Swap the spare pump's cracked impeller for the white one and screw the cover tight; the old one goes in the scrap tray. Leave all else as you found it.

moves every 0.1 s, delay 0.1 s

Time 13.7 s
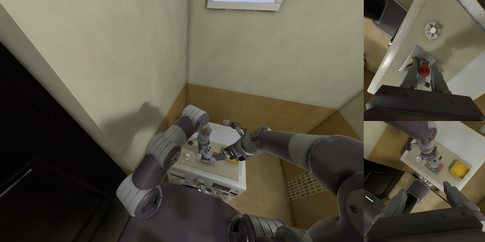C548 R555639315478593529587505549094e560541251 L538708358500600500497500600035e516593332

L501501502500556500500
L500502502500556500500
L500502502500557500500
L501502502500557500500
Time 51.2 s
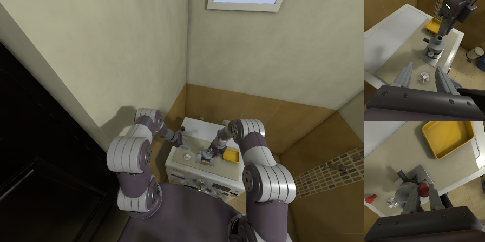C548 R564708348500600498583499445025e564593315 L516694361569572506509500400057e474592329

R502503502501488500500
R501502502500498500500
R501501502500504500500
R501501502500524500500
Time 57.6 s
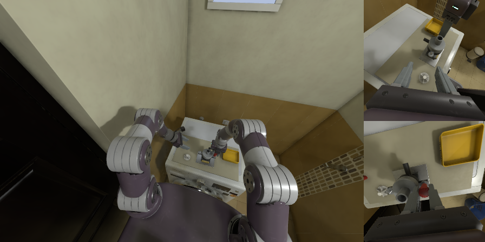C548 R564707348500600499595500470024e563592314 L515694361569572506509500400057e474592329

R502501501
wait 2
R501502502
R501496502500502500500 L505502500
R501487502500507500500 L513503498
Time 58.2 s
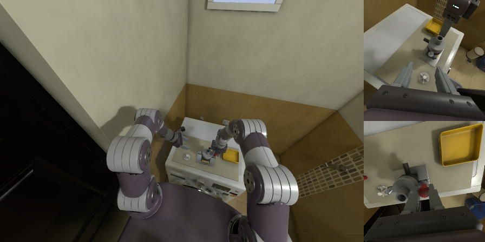C548 R564707348500600499595500469024e564592314 L515694361569572506509500400057e474592329

R506483499500518500500 L522504496
R516487493499534500500 L530505494
R524495489499546500500 L534506492
R528502488499550500500 L535506492
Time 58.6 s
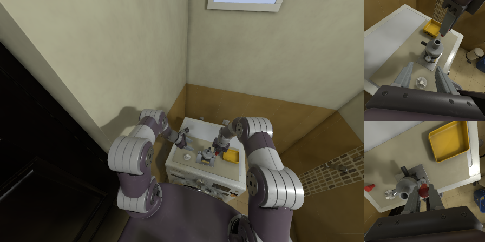C548 R567700346500600499583500444024e566586312 L524696358569572506508500400057e480593328

R528506488499551500500 L535505492
R527509488499552500500 L535505493
R525513489500552499500 L532505494
R522519490499551499500 L525505495
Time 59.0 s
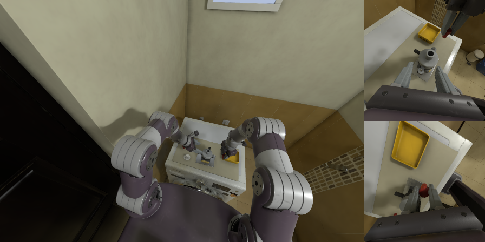C548 R578702341499600499522499402024e573586310 L538698354569573506509500400057e488594325

R517528492499551499500 L516504497
R512538496500549499500 L508502500
R507545499500545499500
R503546501500539500500
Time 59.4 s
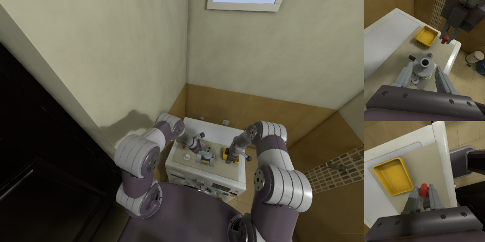C548 R585713337499600499450498414024e578594312 L545699352569573506509500400057e493596324

R501539502500529500500
R501527502501516499500
R500515501501506499500
R500507501500501500500
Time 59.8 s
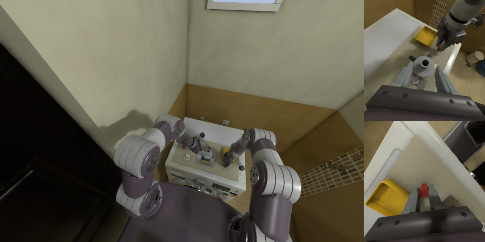C548 R586728336500600499418499443024e580607314 L545699352569572506509500400057e493596323

hold
hold
hold
hold
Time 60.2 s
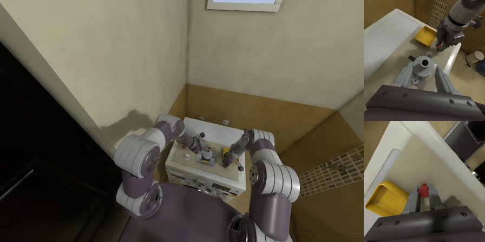C548 R586729336500600499417499444024e580608315 L545698352569572506509500400057e493596324

R500504501500500500518e500492504 L506507502499501500494e498494492
L512512502499501500491e505507496
L516516503499501499500e508508499
Re499493498 L517517503e508510498
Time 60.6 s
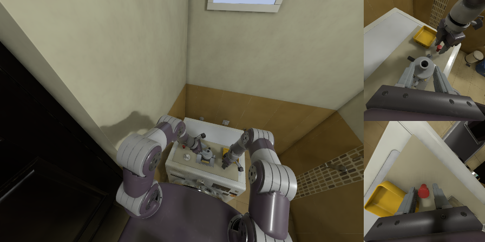C548 R586730336500600499417499444042e580609316 L547701352569572505508499400048e494599324

L515515503
R500500501 L511512502
R500493502 L506507502
R500484502 L503503503500500500471
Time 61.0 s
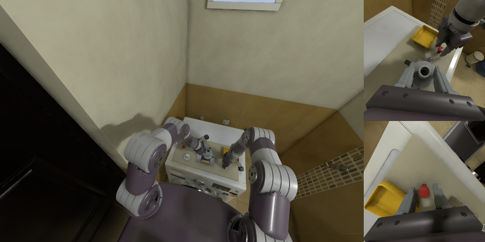C548 R586728336500600499417499444042e580607316 L553706352569572504507499400048e498603325

R501473502
R501467501 L500502502
R500470502
R500479502
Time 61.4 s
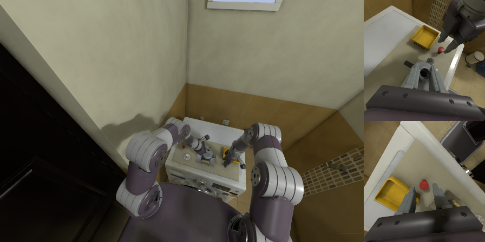C548 R586717336500600499417500444042e579597314 L554706352569572504507499400027e499604326

R501490502
R501498502 L501502502500500500490
hold
hold
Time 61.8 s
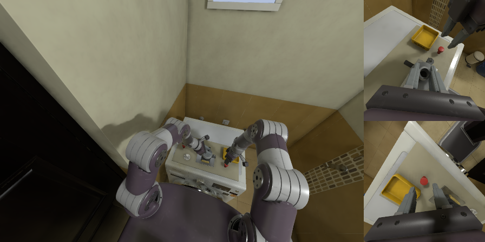C548 R586711336500600499417499444042e579591312 L554706353569572504507499400027e499604326

hold
hold
R500493502502512503500 L501495502
R499483503504526506500 L501487502
R497477504504538508500 L501480502
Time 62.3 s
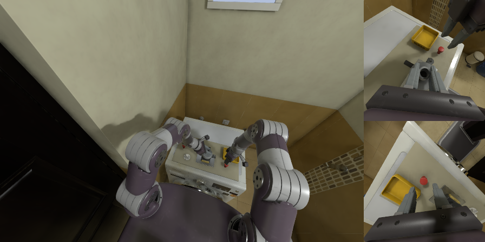C548 R586710336498600500414499449042e579590311 L554705352569572504507499400027e498603325

R494477505504545511503 L497478501
R490481508504547513500 L482480500499496501500
R487487510502547515500 L465484499499491501500
R483493511500547517500 L453491498500488501500
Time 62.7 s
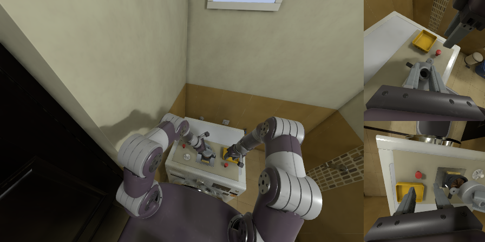C548 R583700338488599511401487509045e581582306 L550696352569572506510499400027e495594323

R480497512499546518505 L447496498500486502500
R478501513498545519500 L445499497499486502500
R477505513497545521503 L444500497499486501500e469482487
R477506513495544522500 L444499498500485500500e469484490
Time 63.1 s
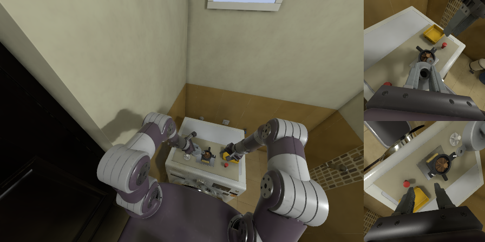C548 R575698341475594523436466569050e581582304 L529692350565573519528499404027e483587317

R477506514494543523503 L445499498500485501500e468485489
R477506514493542525500 L446499497500485501500
R477506513492541527503 L448499496500486500500
R476506512490539528500 L458499498501489500500
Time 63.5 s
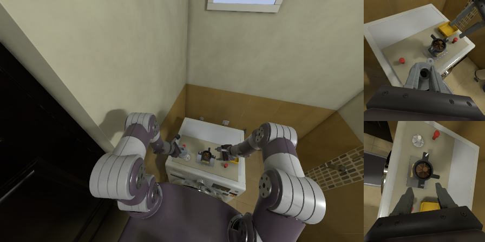C548 R565702346464587535503464593056e579589306 L505693348560573532548499412027e471584315

R477506512489537529500 L470500499500492500500
R481505511490532526500 L485502501
R485504509492525521500 L496502502
R492504505495514512500
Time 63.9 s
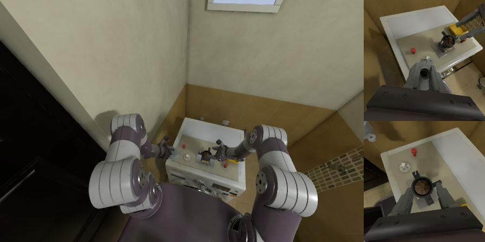C548 R555704350454577545562491578059e578594309 L492692347556572540558499419027e463583313

R498502503499504505503
R500501501500500501500
hold
R501502502
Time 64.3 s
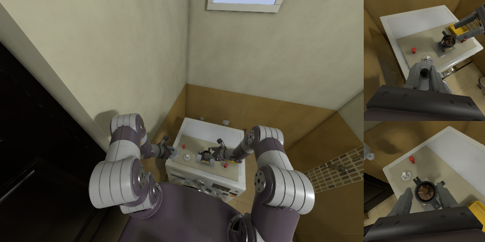C548 R553704351452574548572501570062e577596309 L492692347556573540558499419027e463583312

hold
hold
hold
R498506504500499500486
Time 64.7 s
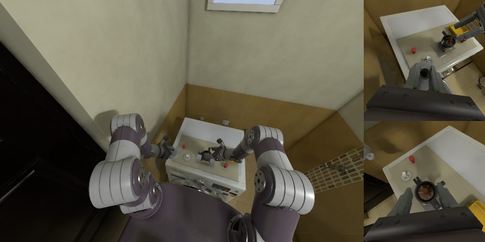C548 R553705351452574548572501570062e577596310 L492692347556573540558499419027e463583312

R495511507500499500474
R493517508
R494520507
R497519505
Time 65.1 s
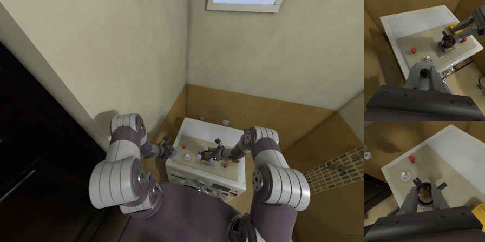C548 R550708353452574547571501571036e576600311 L492692347556573540558499419027e463583312

R500515503
hold
R502504501
hold
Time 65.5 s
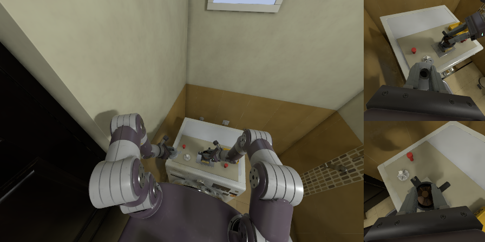C548 R549714353452574547571501570036e575605313 L492692347556573540558499419027e463583312

R501502502500499501473
hold
R501502502500500500500
hold
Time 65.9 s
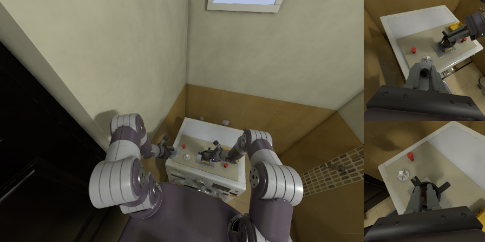C548 R549714354451573547570501571015e576606313 L492692347556573540558499419027e463583312

hold
R502502501500500500494
hold
hold
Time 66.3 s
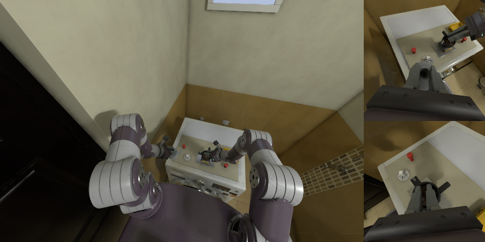C548 R549714353451574547571501571015e575606313 L492692347556573540558499419027e463583312

R501494502
R501486502
R501479501
R504476502 L501501501500499500500
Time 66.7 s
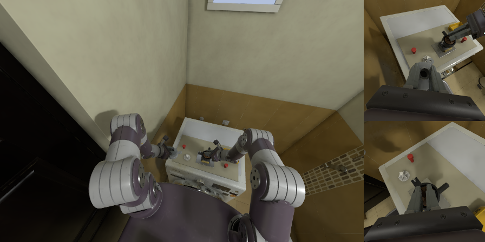C548 R549711353452574547571501571015e575602312 L492692347556573540558499419027e463583312

R520479505499504501500
R538485507499508500500
R552493509499511500500
R557500510499512499500
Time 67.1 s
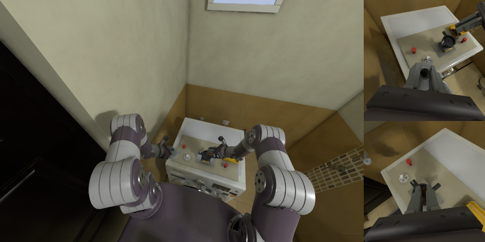C548 R557702354455574550575501566015e580594309 L492692347556572540559499419027e463583312

R559503510500513499500
R559503509500513500500
R559504510500513500500
R556509510500513499500
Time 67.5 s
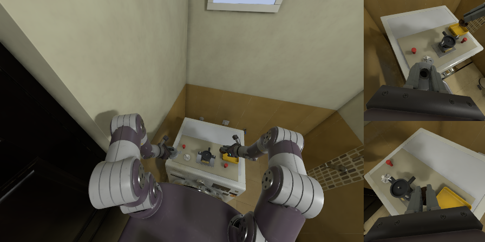C548 R581701357464574557585502552015e591595306 L492692347556573540559499419027e463583312

R545524508501512499500
R531537507501509500500 L500502502
R516538505500506500500
R506530503500504499500
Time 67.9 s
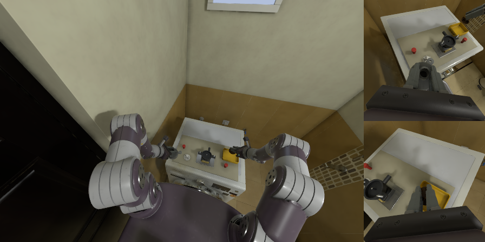C548 R599710360474574562593501538015e600605305 L491692347556573540559499419027e463583312

R501518502
hold
hold
hold
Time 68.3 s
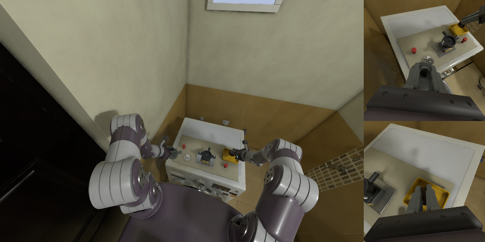C548 R600718360477574563594500534015e601612305 L491692347556573540559499419027e463583312

R500509501
R500516500
R499523500
R500525501
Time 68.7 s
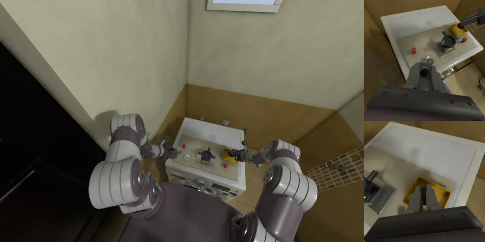C548 R600721360476574563594501535015e601614305 L491692347556573540559499419027e463583312

R500521501
R501514501
hold
R502504502
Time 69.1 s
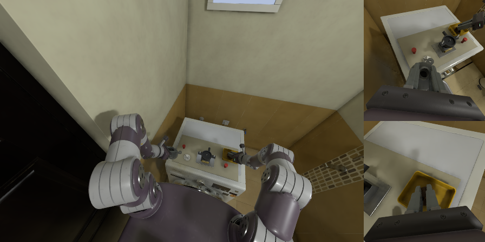C548 R599728359476574563594501535015e600622305 L491692347556573540559499419027e462583312

hold
R501502502
R501502502500500501519
R501502502
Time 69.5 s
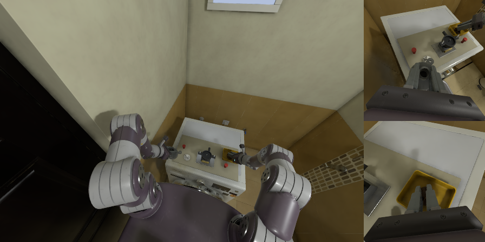C548 R599729360477574563594500534015e601622305 L491692347556573540559499419027e463583312

R502502502500500500500
hold
R501500502
R501492502
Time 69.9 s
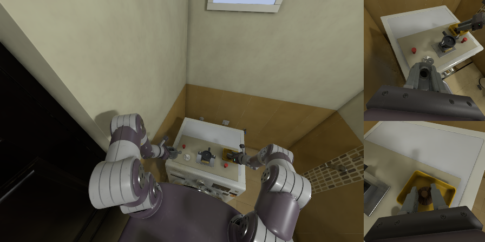C548 R599729360476574563594501534034e601623305 L491692347556573540559499419027e463583312

R500482501
R493470501498497499500
R482464501497493496503
R466470500495488493500
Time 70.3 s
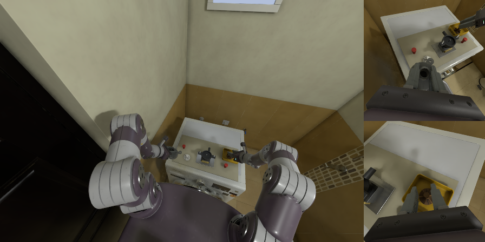C548 R598721359476575562593500536034e599614305 L491692347556573540559499419027e462583312

R451482499492483491503
R443493499491480491500
R439499500491479491505
R437502499491478492500
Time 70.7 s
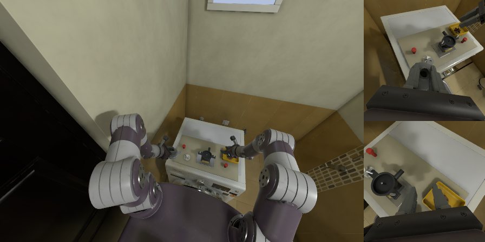C548 R580711359474583549583493555040e587600309 L491692347556573540559499419027e463583312

R436503499491478493505
R436502499491477494500
R436502499492477495504
R437503499492478496500
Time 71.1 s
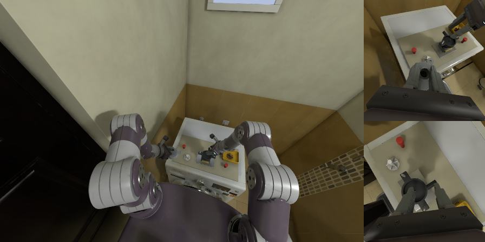C548 R553711357471591529560493579050e568596316 L491692347556573540559499419027e463583312

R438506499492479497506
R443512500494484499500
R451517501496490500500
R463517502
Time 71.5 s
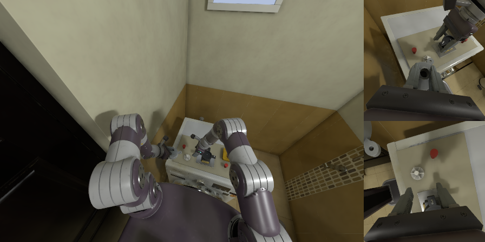C548 R527714355471595511535500594060e550598321 L492692347556573540559499419027e463583312

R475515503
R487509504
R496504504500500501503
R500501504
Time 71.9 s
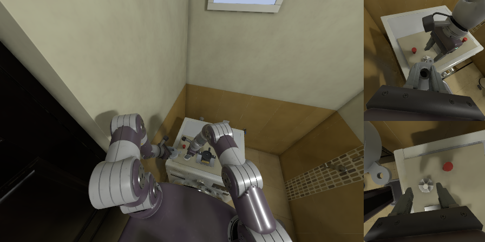C548 R516719355470595509531501595060e542605321 L492692347556573540559499419027e463583312

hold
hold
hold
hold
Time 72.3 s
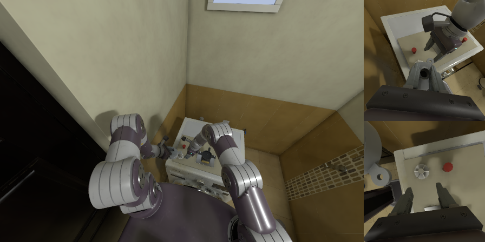C548 R515719355470595509531501595060e542605321 L492692347556573540559499419027e463583312

hold
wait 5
R494501505504506505496 L498495501
R489501506508512510493 L495487500e492481495
R487501505509515512500 L492479499e489473494
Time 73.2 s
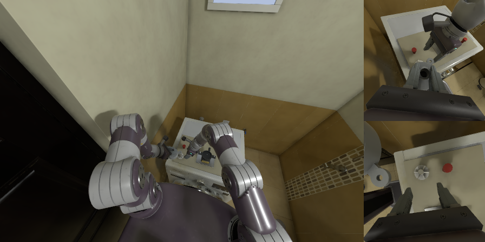C548 R514719355467594512534500594059e542605320 L491691347556573540559499419027e463582311

R487501504509516514497 L489474499e489469490
R486500504509516516500 L490476499e490472487
R487500505509515516497 L494483500e492480489
R488501505508514516500 L498492501
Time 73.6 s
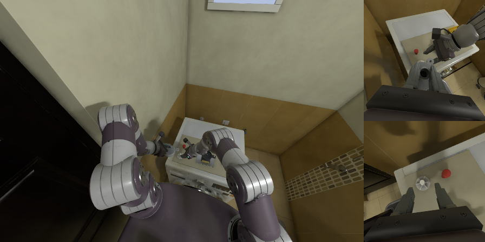C548 R508719356455584532555497584053e542608315 L487680346556573540559499419027e460571311

R490501505507513515500
R495500504505508509500
hold
R500501502
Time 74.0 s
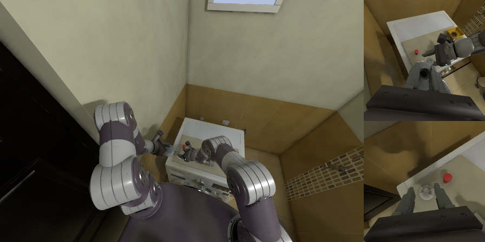C548 R504719357448571548569501573050e542614311 L486678346556573540559499419027e459570310

hold
hold
hold
R498507504500500501493 Le498499487
R495513507500499501486
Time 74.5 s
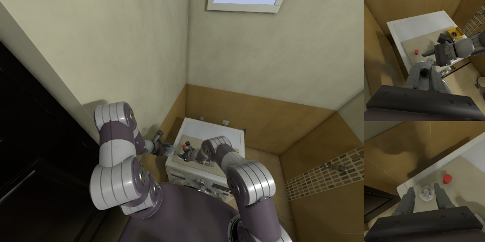C548 R504719357448570549569501573050e541614311 L486678346556572540559499419027e459570310

R494518507
R494519507
R497520505
R500516503
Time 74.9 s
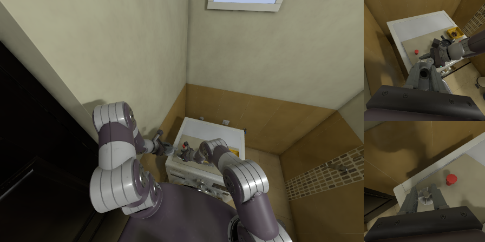C548 R501725359447570548568501573036e540620312 L486677346556573540559499419027e460568309

R501509502
hold
hold
R501502501499500500474
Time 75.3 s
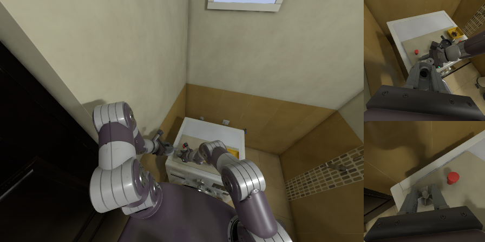C548 R501728360447570548568501573036e540624312 L486677346556573540559499419027e460569309

L501501502
hold
hold
hold
R501502502500500500494
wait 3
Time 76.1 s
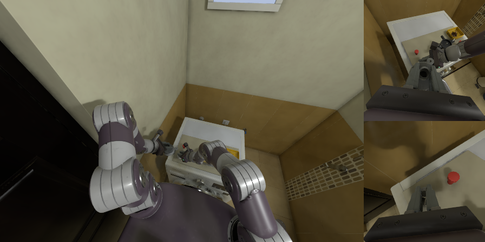C548 R501728360447570548568501573015e540623312 L486677346556572540559499419027e460568309

hold
hold
R501502503
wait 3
R502494502
R504483501
R512472500
R520464499
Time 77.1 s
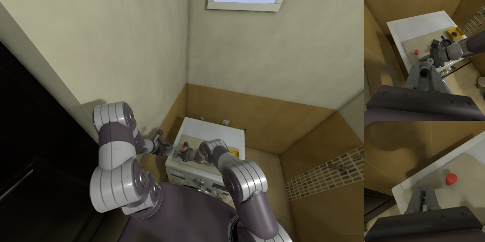C548 R501724360447570548568501573015e540620311 L486677346556573540559499419027e460568309

R525460499
R529461499
R535467498
R542474498500501500500
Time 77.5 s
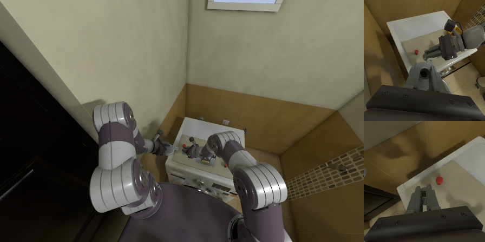C548 R511707358447570548568501573015e548603310 L486677346556572540559499419027e460568309

R547486497
R550496496499502500500
R552501496
R552504497500502500500
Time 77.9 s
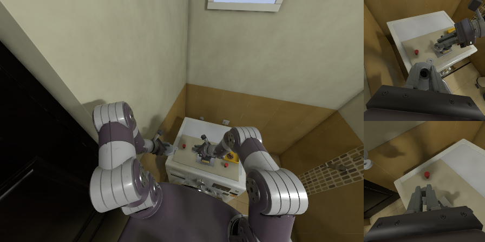C548 R529700356448570549570501572015e561595309 L486677346556572540559499419027e460569309

R546508498
R536513498
R521516500
R508517501
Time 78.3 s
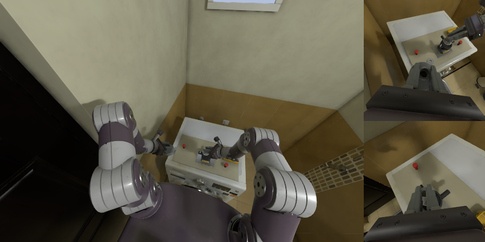C548 R548702354449570550571501571015e574597308 L485676346556573540559499419027e459569309

R503512502
hold
R501502501
hold
